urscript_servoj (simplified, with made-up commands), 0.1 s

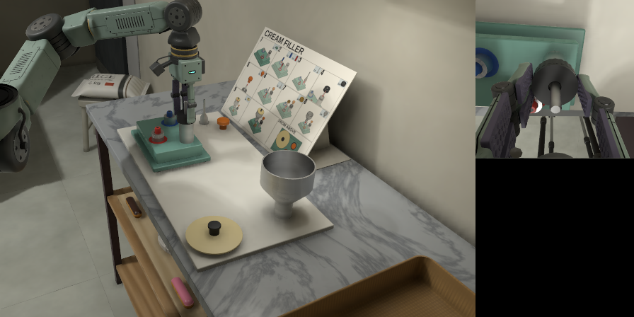R joints -53 106 70 106 69 103 132, 670 -29 146, 1 -1 -100, -18 -98 1, 47. Torso joints 584. Camera 79 -909 664, 56 64 -53, 77 -64 5
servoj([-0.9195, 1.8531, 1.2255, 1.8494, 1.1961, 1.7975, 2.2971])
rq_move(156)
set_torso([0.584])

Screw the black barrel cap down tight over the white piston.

servoj([-0.9133, 1.8353, 1.2182, 1.8487, 1.2052, 1.8113, 2.7802])
rq_move(165)
